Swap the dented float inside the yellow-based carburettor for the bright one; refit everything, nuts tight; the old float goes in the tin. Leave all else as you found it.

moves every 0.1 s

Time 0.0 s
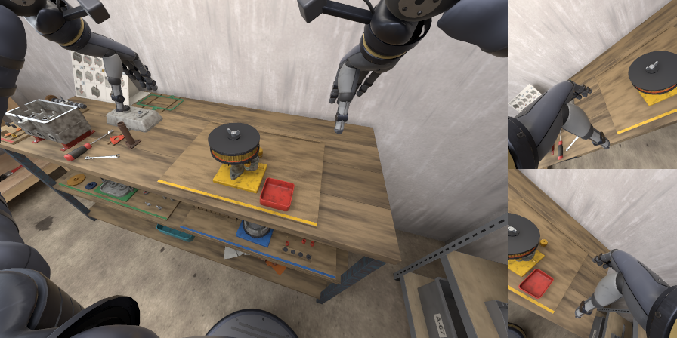C546 R543549336500600500525500597096t515488623i521606624m504606625r487607622l472604602e607522277 L431551360500600500475500403096t515512623i521394624m504394625r487393622l472396602e380557298

hold
B503500506
B510500520
L499500501 B519501539
R498501504 B526501553
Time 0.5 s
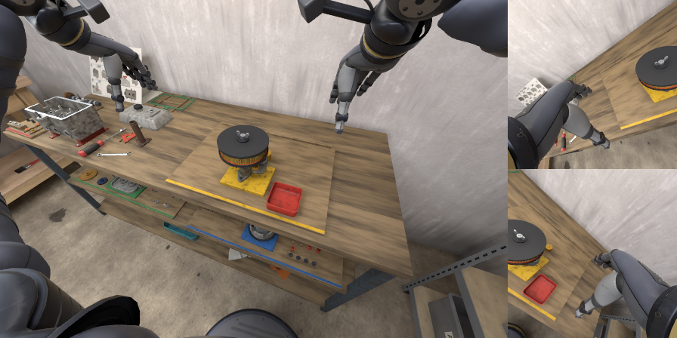C546 R543549336500600500525500597096t515488623i521606624m504606625r487607622l472604602e606522278 L431551360500600500475500403096t515512623i521394624m504394625r487393622l472396602e380557299

L497502503 B529502560
B529502559
B525501550
B517501533
R502499497 L502499498 B508500516
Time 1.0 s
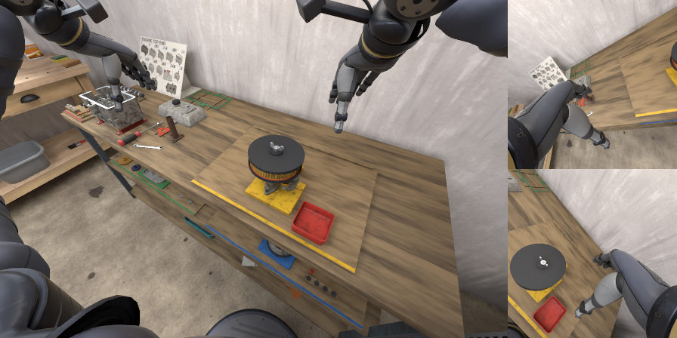C546 R543549336500600500525500597096t515488623i521606624m504606625r487607622l472604602e607522275 L430552360500600500475500403096t515512623i521394624m504394625r487393622l472396602e380557297

R502499496 L503499498
hold
hold
hold
hold
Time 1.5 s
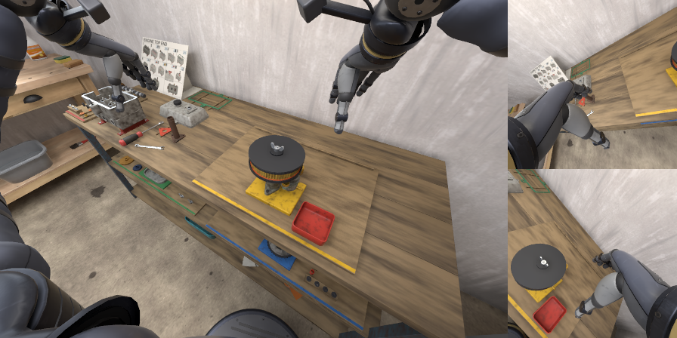C546 R543549336500600500525500597096t515488623i521606624m504606625r487607622l472604602e607522277 L431551360500600500475500403096t515512623i521394624m504394625r487393622l472396602e380557298

Rm500499500
Ri498500500m500488501r500494501l500499500
Ri496500500m500457488r500467498l502482507
Ri495500500m501442464r502439474l505451500
Rm502457455r502446453l507438474
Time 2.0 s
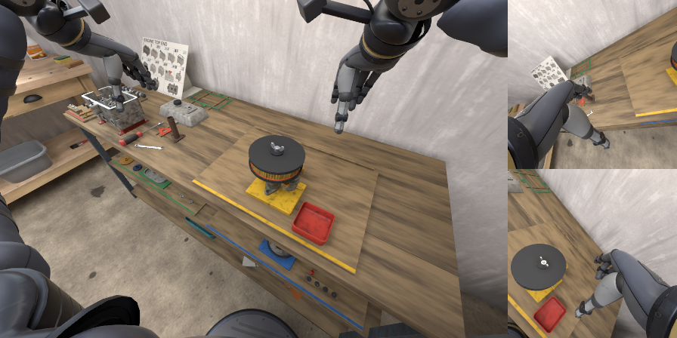C546 R543549336500600500525500597076t515488623i517605624m505553601r486555608l474567608e607522277 L431551360500600500475500403096t515512623i521394624m504394625r487393622l472396602e380557298

Ri498500500m502481466r504471452l505458454
Rm501496486r502493474
Rm501498493r500499492l501500481
Rm500500495r500500495l501501493
L501501500
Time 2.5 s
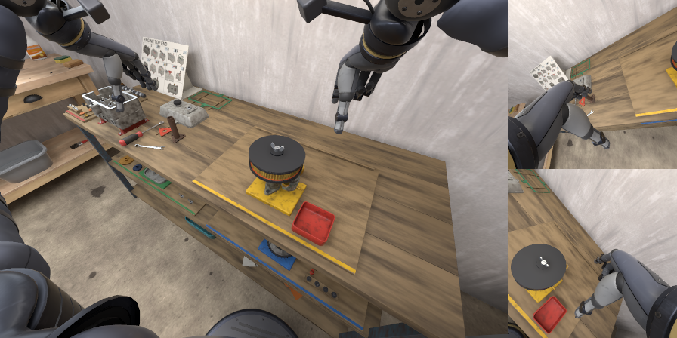C546 R543549336500600500525500597072t515488623i515605624m506543575r490540570l479539561e607522277 L431551360500600500475500403096t515512623i521394624m504394625r487393622l472396602e380557298

Rr500501497 L505505500498500497500
L512513499495499492500
Rr500500499l500499500 L521522497491497487500e495504493
L530530494487495481500e494505491
L536536490482492476500e492507488
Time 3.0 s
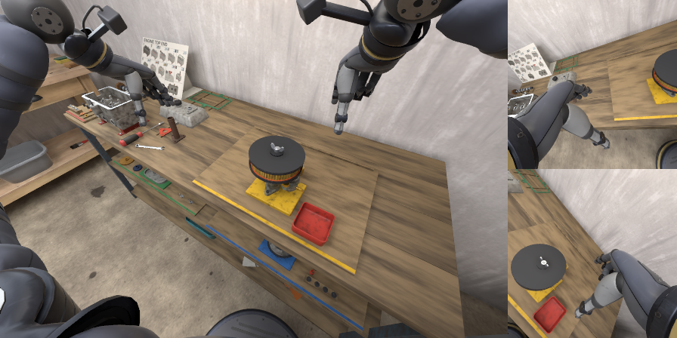C546 R543550336500600500525500597072t515488623i515606624m506544574r490540566l479539560e607522277 L442562358523596485479490403096t515512623i521394624m504394625r487393622l472396602e379559296

L540540486476488471500e493509488
L542539483469483468500e491508485
L540536480463479466500e491505484
L536532480459475467500
L530528484455471469500
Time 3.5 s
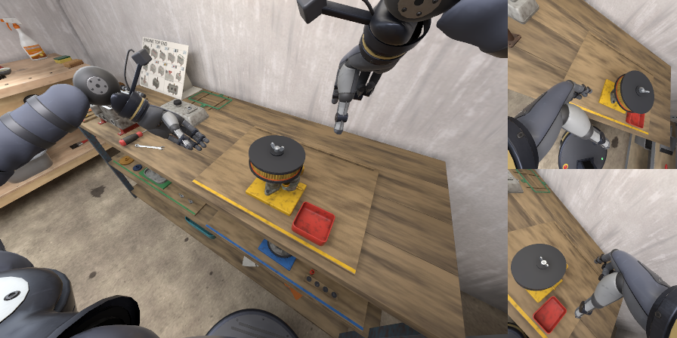C546 R543549336500600500525500597072t515488623i515606624m506544574r490540566l479539560e607522277 L465579347579545458493438422096t515512623i521394624m504394625r487393622l472396602e374563289

L523525490453469472500
L515523495454469475500
L507522500457470480500
L501521503462474484500
L499519503469479488500
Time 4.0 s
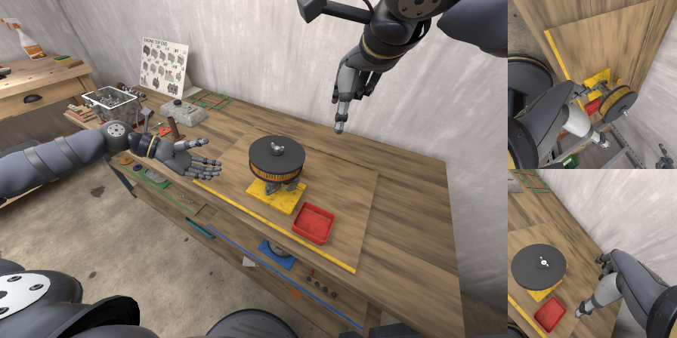C546 R543549336500600500525500597072t515488623i515606624m506544574r490540566l479539560e607522277 L471589348599488496487402483096t515512623i521394624m504394625r487393622l472396602e371564281

L498515502477484492500
L498509502487491496500
hold
L500501500499499500500
hold
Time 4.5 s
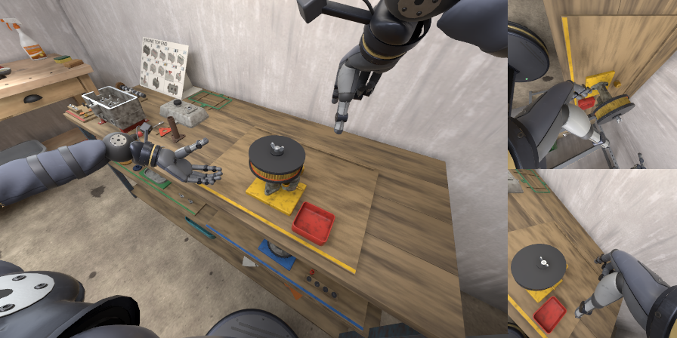C546 R543549336500600500525500597072t515488623i515606624m506544574r490540566l479539560e607522277 L470592349598483511483402499096t515512623i521394624m504394625r487393622l472396602e370563280

hold
L500499500
R499500500
R497501500500501502500
R494502499500501504500
R491503498499502505500e498498500
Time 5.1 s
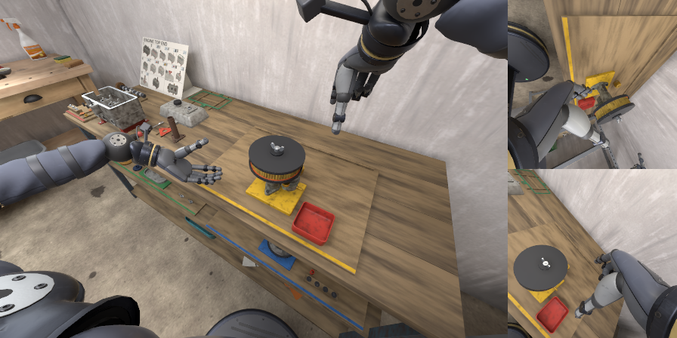C546 R542550336498600500526501597072t515488623i515606624m506544574r490540566l479539560e607522277 L470592349598483511483401498096t515512623i521394624m504394625r487393622l472396602e370563280

R488503498499503507500e497496500
R484503498499504509500e497497501
R481505497498505511500e496496501
R478506497497506513500e495495501
R476505496497507514500e495496502
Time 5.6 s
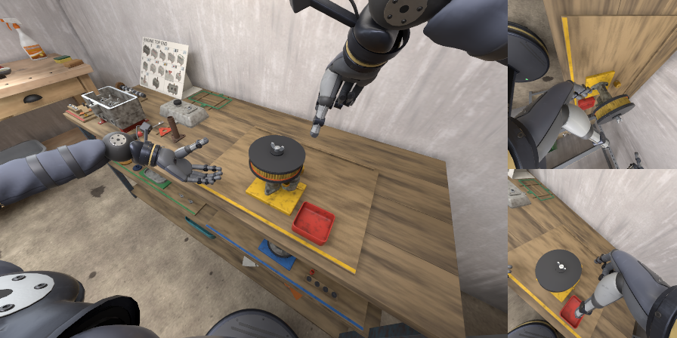C546 R531552335480598498532509594072t515488623i515606624m506544574r490540566l479539560e605520278 L470592349598483511483401498096t515512623i521394624m504394625r487393622l472396602e370563280

R474506494495508516500e495496502
R471506493494510517500e494495502
R470506492493511519500e493495502
R469506492491513520500e493494502
R468506491489515521500e493494502
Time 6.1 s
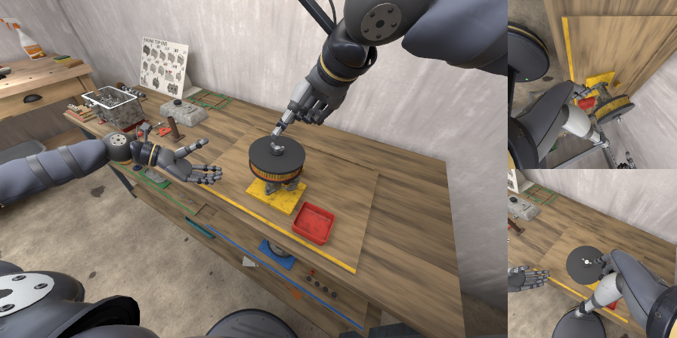C546 R515555331449586494543532584072t515488623i515606624m506544574r490540566l479539560e602517279 L470592349598483511483401498096t515512623i521394624m504394625r487393622l472396602e370563280

R467505490487517521500e492494502
R467505489485519522500e491493502
R468504489483521522500e491493502
R469504489481522522500e491493501
R471503490479524522500e491493501
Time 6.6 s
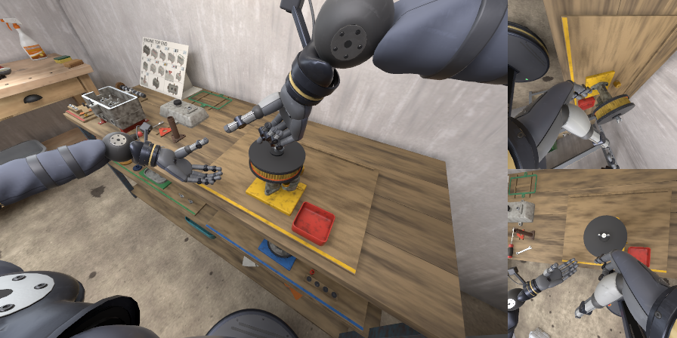C546 R496556326418557498548571552072t515488623i515606624m506544574r490540566l479539560e596514280 L470592349598483511483401498096t515512623i521394624m504394625r487393622l472396602e370563280

R472503491476526522500e490492501
R474503492474528522500e490492501
R476504494472530521500e489493501
R478504495470531520500e489493501
R479504496468532520500e488493501
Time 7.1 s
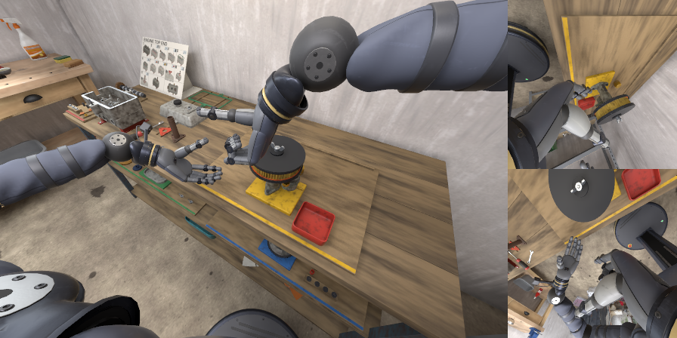C546 R482557323407527527525596489072t515488623i515606624m506544574r490540566l479539560e590509280 L470592349598483511483401498096t515512623i521394624m504394625r487393622l472396602e370563280

R480502497466534521500e489493501
R480500499462536523500e489494501
R480496503458538527500e489494501
R480490509455539530500e490496502
R483484516456539533500
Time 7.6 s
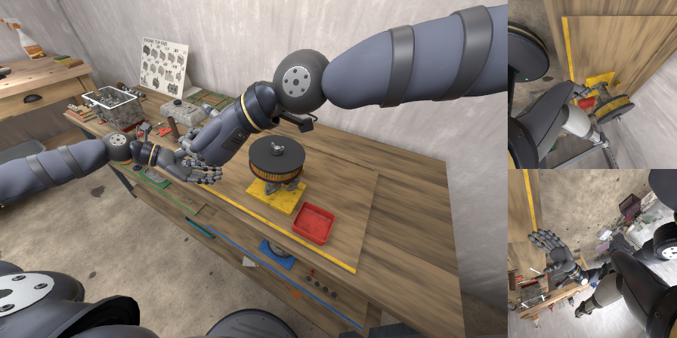C546 R471556326430524567456560433072t515488623i515606624m506544574r490540566l479539560e584505281 L470592349598483511483401498096t515512623i521394624m504394625r487393622l472396602e370563280

R487479523460538534500
R494477529464537534500 L500500500
R500476535467537533500
R507478538470537532500e496501503
R514482538473536530500e497504504
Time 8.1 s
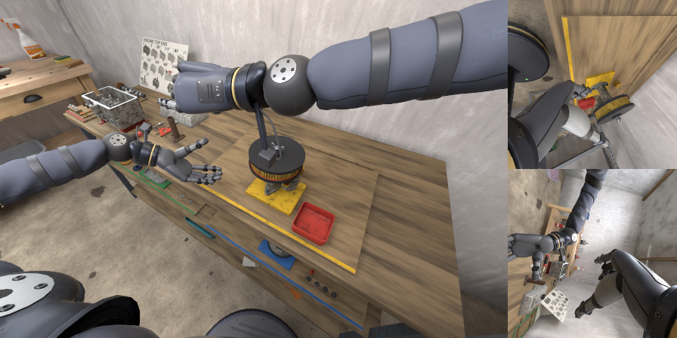C546 R470545343465543583407477473072t515488623i515606624m506544574r490540566l479539560e581505282 L470592349598483511483401498096t515512623i521394624m504394625r487393622l472396602e370563280

R521489536475536527500e498504504
R526495533476536525500e497503503
R529502527476535522500e497502503
R531509521477534520500
R532514515478533517500
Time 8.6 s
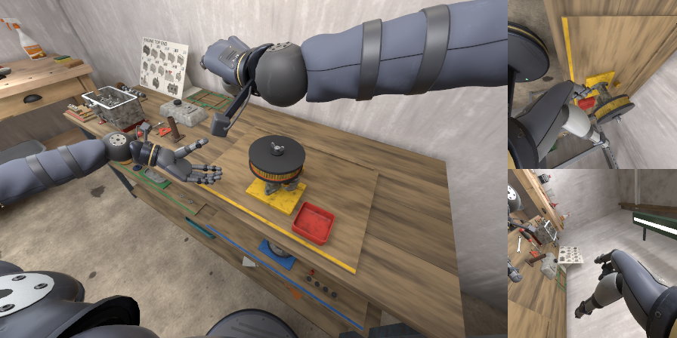C546 R484544358490567573429444542072t515488623i515606624m506544574r490540566l479539560e579507284 L470592349598483511483401498096t515512623i521394624m504394625r487393622l472396602e370563280

R532518508478532515500
R531519501479531513500
R530520496481529510500
R527519492482527508500
R524517489482525507500
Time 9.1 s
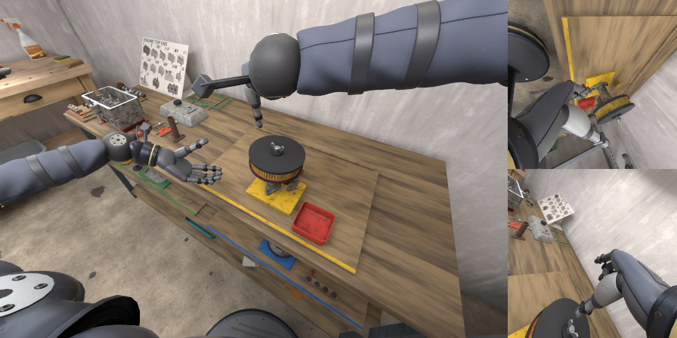C546 R502556358505591541486460590072t515488623i515606624m506544574r490540566l479539560e578508285 L470592349598483511483401498096t515512623i521394624m504394625r487393622l472396602e370563280

R521515487484522506500
R519512487485520505500
R516509487486518505500
R513506487488516505500
R510504488490513504500
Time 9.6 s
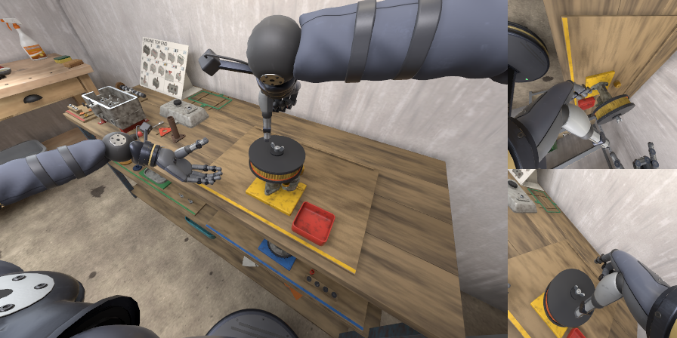C546 R512563350504599514523486596072t515488623i515606624m506544574r490540566l479539560e578509286 L470592349598483511483401498096t515512623i521394624m504394625r487393622l472396602e370563280

R509503490491511503500
R507502492492509503500
R505501494494507502500
R503501496496504501500
R502500497498502501500
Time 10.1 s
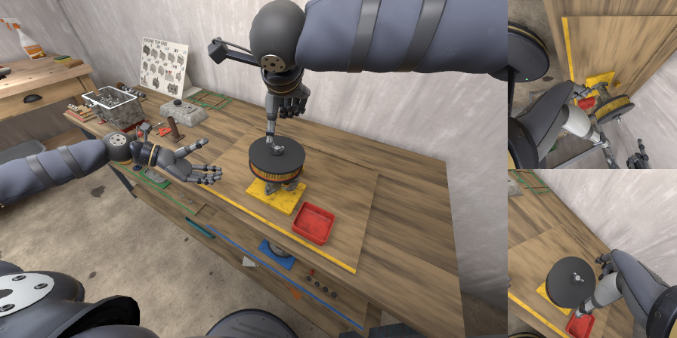C546 R515564345500600501538499592072t515488623i515606624m506544574r490540566l479539560e578509286 L470592349598483511483401498096t515512623i521394624m504394625r487393622l472396602e370563280

hold
hold
R500500500
hold
R500502500t500504501i500497501 L501501500t500496501i500504501m500504500r500504500l500503502
R499509499t500512503i500488503m500500499r500500499l500500499 L508508500t500489501i500512501m500512500r500512500l500509505
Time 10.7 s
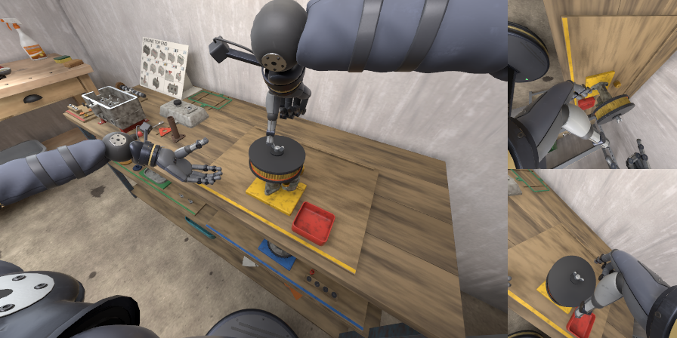C546 R515564345500600500539500592072t515488623i515605624m506544574r490540566l479539560e579509286 L470592349598483511483401498096t515512623i521395624m504394625r487393622l472396602e370563280

R499519499t500502501i500498501m500500501r500501500l500501500 L518515500500501500500t500492501i500512501m500512500r500512500
R499529499t500499500i500501500m500500501r500501500 L530517501t500494500i500504500m500505500r500505500l500503502
R499534499500501499500r500500501l500500501 L539515503i500499500r500503500l501503501e516522524
R499532499 L544506504t500486501i500506500m500503500r500502500e519518528
R499526499500500500500 L543497504501500500500t500497500i500503500m500503500e520514528
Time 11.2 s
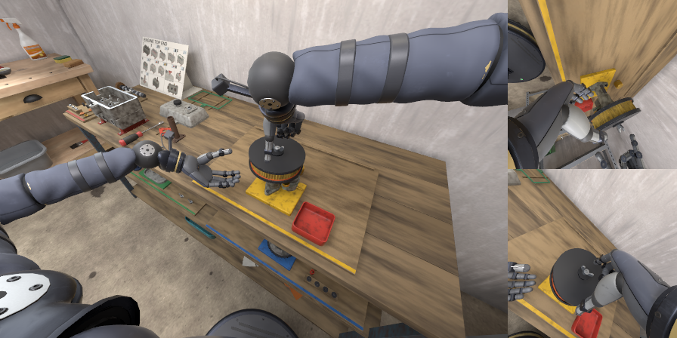C546 R514578344501600500539500592066t515491624i515602625m506544575r490540566l479539560e578515290 L487599350598483510483402499078t515499625i521407626m504405625r488406622l473408608e377573290

R500520499 L536493503t500486501i500506501m500505500
R501515499 L528494502500500500500t500504499i500498500m500501500l499497499
R500508500 L522495502
R500503500 L517497502m500499500
R500500500 L510498501
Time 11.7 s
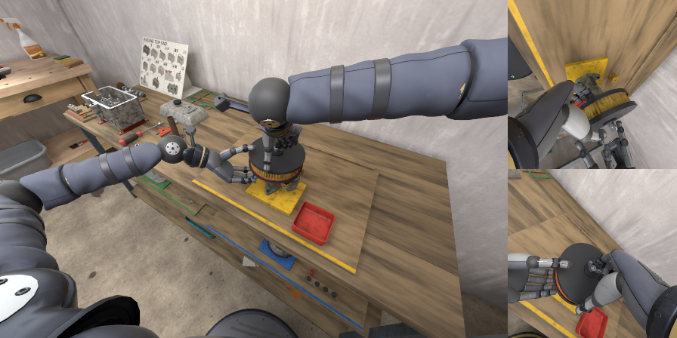C546 R514585344500600500539500592066t515491624i515602625m506544575r490540567l478539560e578518292 L501596351598482509482402498074t515497624i521408626m504408625r488407622l472406608e385576299

hold
hold
hold
R497500501 Lt500494500i500503500m500504500r500504500l500504501
R494500501 Lt500493500m500505500r500505500l500505502
R490500499e490497502 Lt500493500i500504500m500505500r500505500l500505501
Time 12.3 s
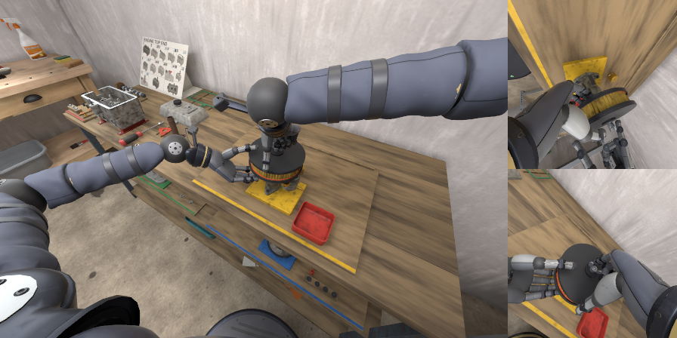C546 R513585345500600500539500592066t515491624i515602625m506544575r490540567l478539560e577518292 L502596351598482509483402498068t515494624i521410626m504411625r488410622l473411609e385577300

R486500496e487496502 Lt500494500i500504500m500505500r500505500l500503500
R487500491 Lt500495500m500505500r500505500l500503500
R491500486 Lt500495500i500504500m500505500r500505500l500504500
R497500483 Lt500496500i500504500m500505500r500505500l500504500
R502500482i500495502 Lt500496500i500504500m500505500r500505500l500503500
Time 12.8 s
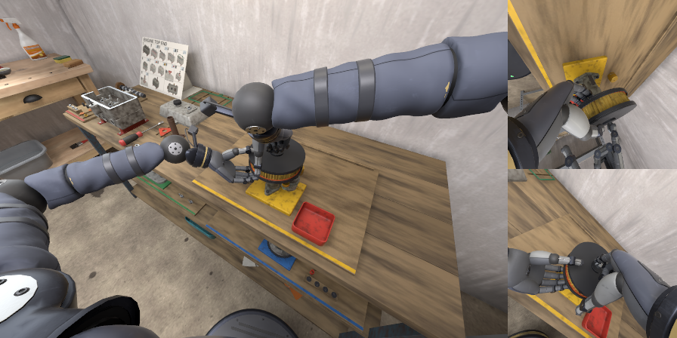C546 R508585341500600500539500592068t515491624i515606624m506544575r490540567l478539560e573517292 L502596351598482509483402498055t515487624i521415626m504418625r488417622l473417610e385577300

R503500481 Lt500496500i500504500m500505500r500505500l500503500
R505500480i498494502 Li500505500m500505500r500505500l500503500
R515500486 Lt500497500i500505500m500505500r500505500l500503500
R525499496 Lt500497501i500505500m500500499r500505500l500503500
R524499510i500502499e519500493 Lt500501500i500506499m500500499r499500500l500503500
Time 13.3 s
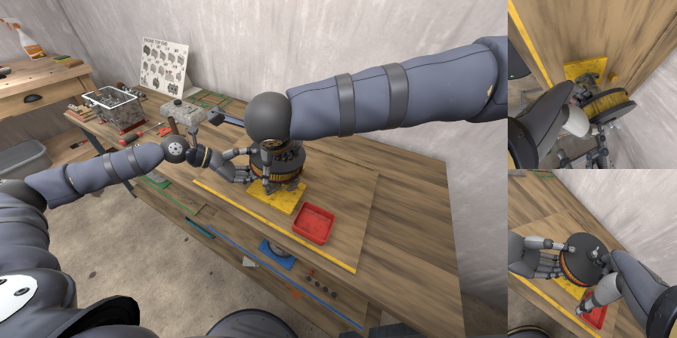C546 R514585333500600500539499592065t515491624i515599626m506544575r490540567l478539560e580515290 L502596351598482509483402498045t515483624i521422626m504423626r488424622l473422610e385577300

R517500520i500503499e510502497 Lt499500500i500501500m500501500r500501500l500505500
R503500523 Lt500493499i500502500m500503500
R492500521 Lt501486498i500507499m500505499r500502500
R486500515 Lt502479496i500512498m500507499r500503499
R485500510 Lr500504499
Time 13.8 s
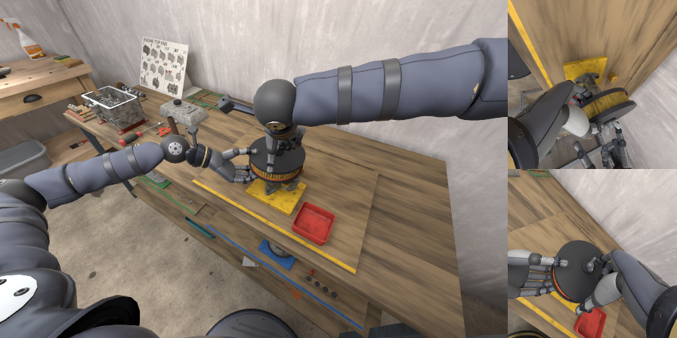C546 R515585343500600500539500592066t515491624i515602625m506544575r490540567l478539560e579517291 L502596351598483509483402498042t515481624i521424625m504423625r487424622l473426610e385577300

R484499503 Lt501479495i500513497m500508498
R483500498 Li499513498m500508498
R484501491i503500501
R489500486i503498501
R496500483i503495502
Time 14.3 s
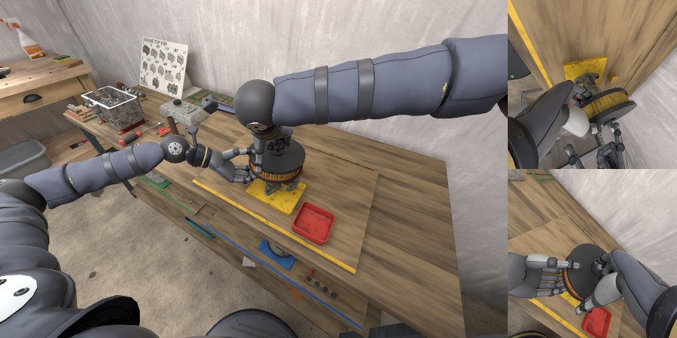C546 R509585342500600500540500592069t515491624i514607623m506544575r490540567l478539560e573517292 L502596351598483509483402498042t515481624i521424625m504424625r487425621l473426610e385577300

R502501481i502494502e504494496
R504501480e505493495
R504500480i499497501
R513499486
R524499496i498504499
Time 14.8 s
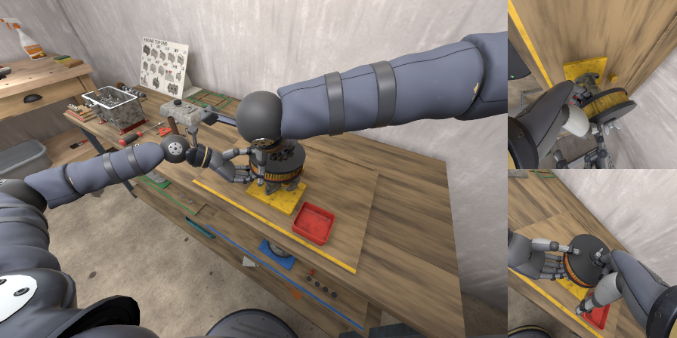C546 R511585333500600500539500592064t515492624i517598626m506544575r490540567l478539560e577515290 L502596351598483509483402498042t515481624i520424626m504424625r487425621l473426610e386577300

R525500510
R517500520i499503499
R503500523
R492500521 Lt500479495
R486500516e483501506
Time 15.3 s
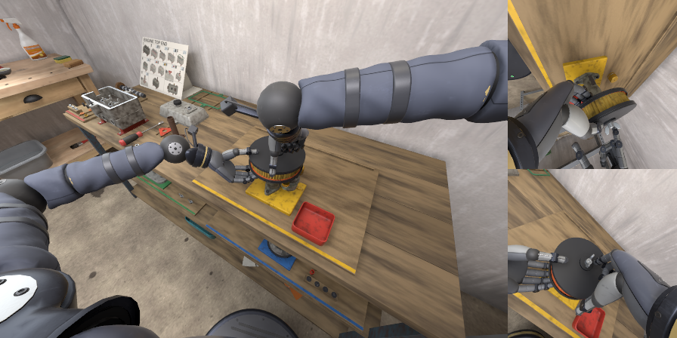C546 R517585341500600500539500592066t515492624i515602625m506544575r490540567l478539560e581518290 L502596351598483509483401498042t515481624i520424626m504424625r487425621l473426610e385577300

R485500510
R484499503 Lt501479495
R482500498
R484500492i503502500
R488500487
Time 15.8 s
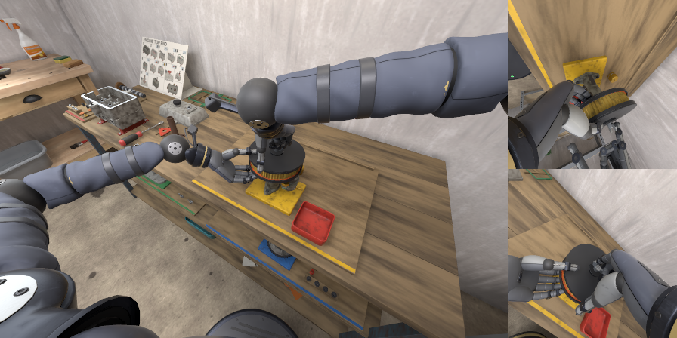C546 R510585344500600500540500592067t515492624i512604624m506544575r490540567l478539560e573517292 L502596351598483510483401498042t515481624i520424626m504424625r487425621l473426610e385576300

R495501483i505497502
R501501481
R503500480i501493503
R502500479i499492503
R501500485
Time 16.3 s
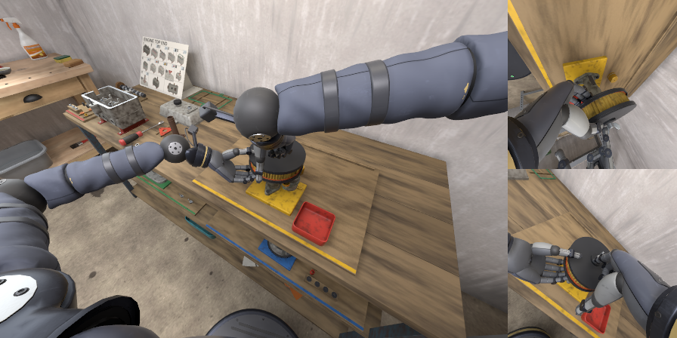C546 R509585334500600500539500592066t515492624i519602625m506544575r490540567l478539560e575516291 L502596351598483509483402498042t515481624i520424626m504424625r487425621l473426610e385577300

hold
Ri498502499
Ri498503499
Ri498503499
hold
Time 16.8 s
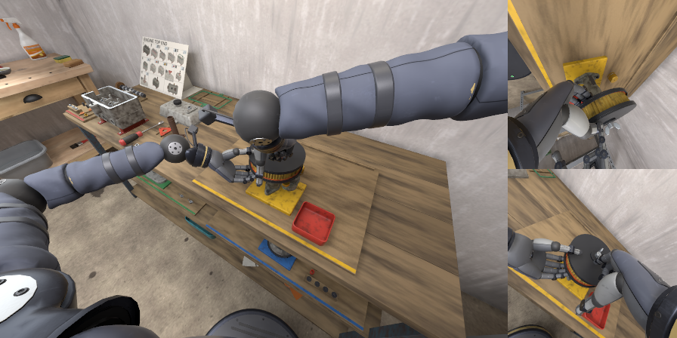C546 R509585333500600500539500592066t515491624i516602625m506544575r490540567l478539560e575515291 L502596351598483509483402498042t515481624i520424626m504424625r487425621l473426610e385576300

hold
Ll499501500
hold
Lt500479495
Ll500501500
hold
hold
hold
Li500513497
Ll501501500
hold
Li500512498
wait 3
R512500499e510496495 Ll499500500
R524500501
R525499510
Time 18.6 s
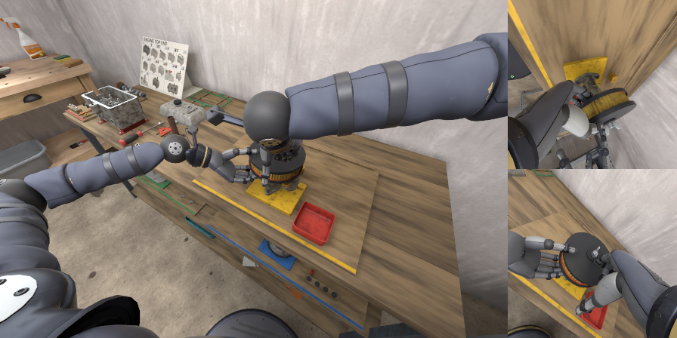C546 R514585333500600500539500592067t515491624i515602625m506544575r490540567l478539560e580515289 L502596351598483509483402498042t515481624i521424625m504424625r487425621l472426610e386577300

R517499520 Ll500501500
R504500523
R492501521
R485500515
R484499510 Ll501501500
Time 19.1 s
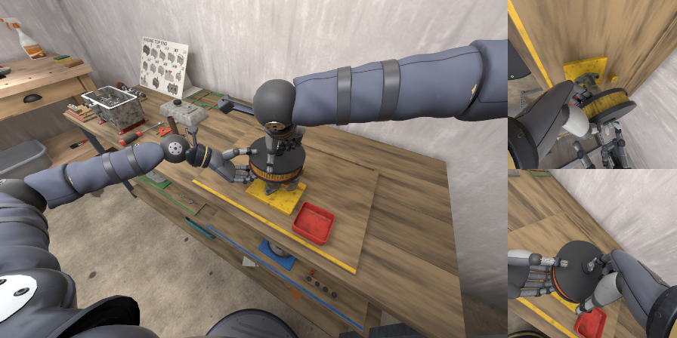C546 R515585343501600500539500592066t515491624i514602625m506544575r490540567l478539560e579518291 L502596351598483509483402498042t515481624i521424625m504424625r487424621l472427610e385577300

R483499503
R483500498e485497503
R485501492
R489501486i503498501
R496501482i503496502
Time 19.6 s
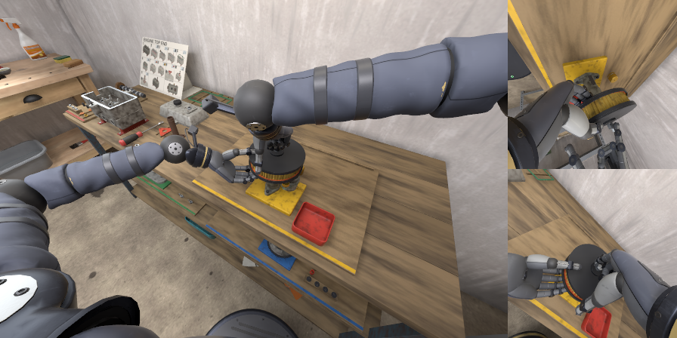C546 R509585343500600500540499592068t515491624i514606623m506544575r490540567l478539560e573517292 L502596351598483509483402498042t515481624i521424625m504424625r487425621l473427610e385577300

R502501481
R503500480i501493503
R504500480i499494502
R514500485i498494502 Ll499500500
R524500495
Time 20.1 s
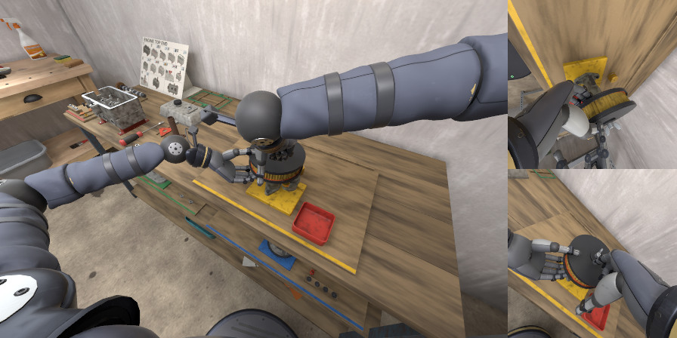C546 R510585334500600500539500592066t515492624i517601626m506544575r490540567l478539560e577516290 L502596351598483509483402498042t515481624i521424625m504424625r487425621l473427610e386577300

R525500509i498501499e519500493
R517500520i499503499 Ll500501500
R503499524i499504499
R492500521
R486500515
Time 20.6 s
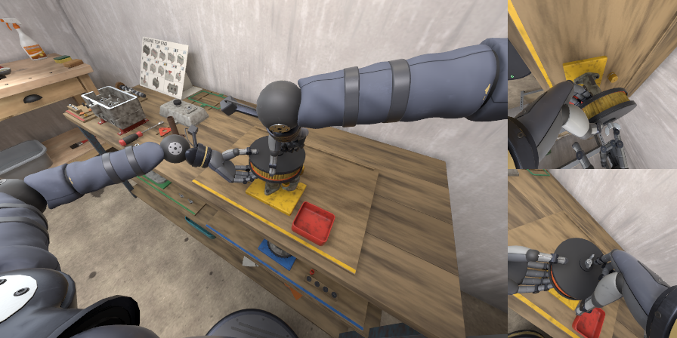C546 R517585342500600500539500592067t515491624i515602625m506544575r490540567l478539560e580517290 L502596351598483509483401498042t515481624i521424625m504424625r487424621l472427610e385577300

R484499510
R483499503 Ll501501500
R482500498
R485501491i503500500 Lm500508498
R489501486i504498501
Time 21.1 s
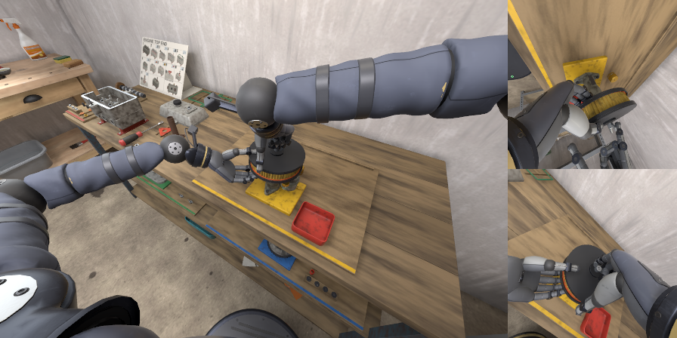C546 R509584343500600500540499592068t515491624i513605624m506544575r490540567l478539560e573518293 L502596351598483509483402498042t515481624i521424625m504424625r487425621l473427610e385577300

R496501483e499494497
R502502482i502496501
R503501480 Lm501508498
R504501480
R514499486i498502499 Ll499500500
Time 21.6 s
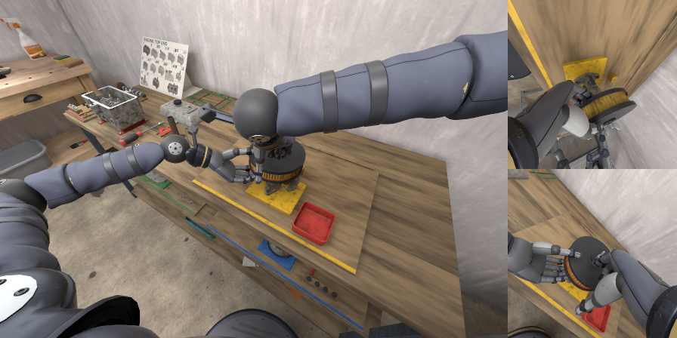C546 R509585334500600500539500592064t515492624i517597627m506544575r490540567l478539560e575515291 L502596351598483509483402498042t515481624i521424625m504424625r487424621l473427610e385577300

R524499496i498505499
R524500510
R517500520 Ll500501500
R504500524e498503503
R492500521i500501500
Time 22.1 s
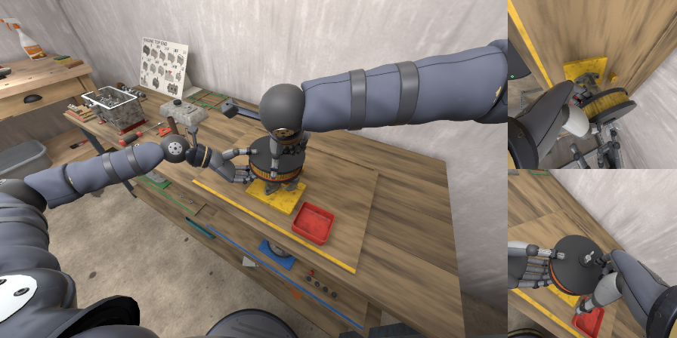C546 R518585340500600500539500592066t515491624i515602625m506544575r490540567l478539560e582517289 L502596351598483509483401498042t515481624i521424625m504424625r487424621l472426610e385577300

R485500515 Lt501479495
R484500510 Ll501501500
R483499504
R483500498
R484501492i503501500
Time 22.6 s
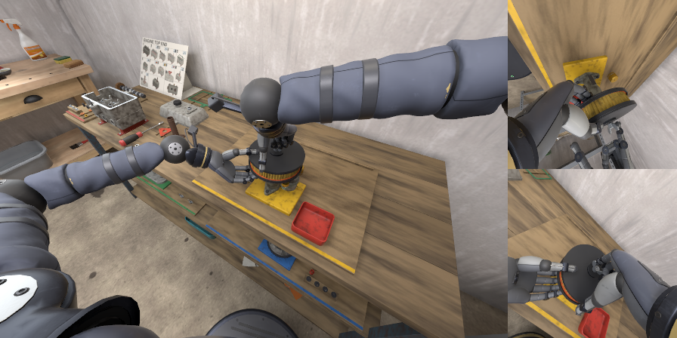C546 R510585344500600500540499592067t515492624i513604624m506544575r490540567l478539560e574518293 L502596351598483509483401498042t515481624i521424625m504424625r487425621l473427610e385577300

R488501486i504499501 Lm500508498
R496501483i504497502
R502501481
R503501480i501494502e505494495
R502501480e503493495
